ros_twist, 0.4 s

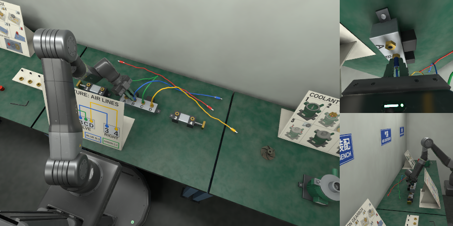R 529 -28 71, -11 -60 -79, 98 -17 0, 13. Base. Camera 36 -381 1088, 42 12 -90, 33 -94 3

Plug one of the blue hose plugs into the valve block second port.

twist: {linear: {x: 0.000, y: 0.000, z: 0.000}, angular: {x: 0.00, y: 0.00, z: 0.00}}
gripper: {position: 0.032}
cmd_vel: {linear: {x: 0.000, y: 0.000}, angular: {z: 0.000}}
